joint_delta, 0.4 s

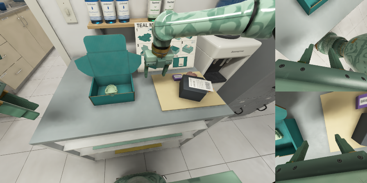R joints 125 30 -113 94 131 -89 86, 558 -148 135, 8 0 -100, -1 -100 0, 79. L joints 105 84 -74 130 150 -101 30, 377 274 197, 2 -43 -90, -77 -58 26, 44. Torso joints 224. Base. Head -8 50. Camera 193 -11 453, 64 -9 -77, -14 -99 0

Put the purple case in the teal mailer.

R460580507361531428326500 L500500500500500499501500 B500500500 E500500
